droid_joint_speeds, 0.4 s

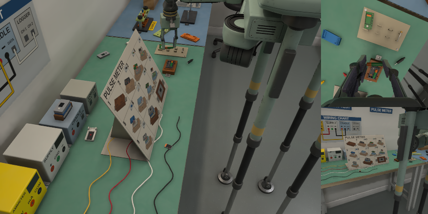R joints 104 99 -82 122 -78 92 -90, 525 -269 855, 0 0 -100, -95 -32 0, 43. Torso joints 601. Base. Camera 330 922 1550, 14 -72 -68, -98 -20 1

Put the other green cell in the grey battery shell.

[-0.08, -0.13, 0.08, 0.22, -0.05, 0.11, -1.53, 0.71, 0.000, 0.000, 0.000, 0.000]
